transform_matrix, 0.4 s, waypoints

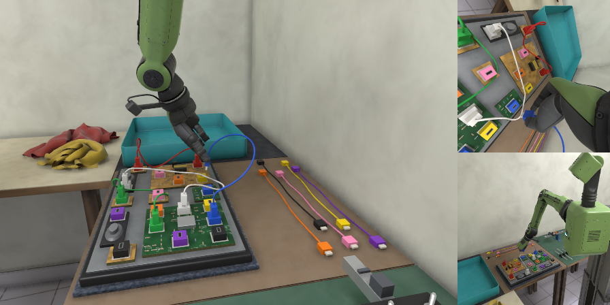R 328 -496 127, -3 -60 -80, 84 42 -35, 7, tips 18 31 124, 16 61 126, 7 45 63, -10 43 56. Base. Camera -295 -717 359, 92 24 -32, 25 -97 -1
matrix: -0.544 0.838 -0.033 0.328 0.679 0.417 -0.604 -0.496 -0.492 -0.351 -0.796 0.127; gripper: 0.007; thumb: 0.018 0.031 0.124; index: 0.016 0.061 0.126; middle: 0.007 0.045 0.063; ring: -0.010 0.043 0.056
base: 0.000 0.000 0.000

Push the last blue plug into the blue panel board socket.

matrix: -0.544 0.838 -0.034 0.328 0.680 0.417 -0.603 -0.497 -0.491 -0.351 -0.797 0.125; gripper: 0.000; thumb: 0.018 0.039 0.122; index: 0.017 0.052 0.123; ring: -0.010 0.042 0.056
